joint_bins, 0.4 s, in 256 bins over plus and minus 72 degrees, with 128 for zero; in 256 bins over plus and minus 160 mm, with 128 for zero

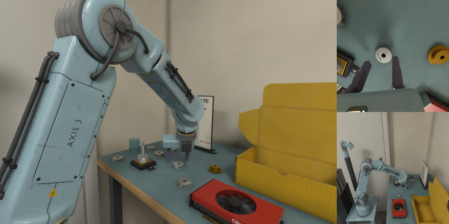R joints 14 13 23 111 -3 48 125, 522 79 889, 24 23 -94, 68 -73 0, 51. Torso joints 319. Base. Camera 74 -295 1125, 69 71 -12, 72 -69 1

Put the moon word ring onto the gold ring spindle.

125 132 127 130 128 122 132 38 128 128 128 128
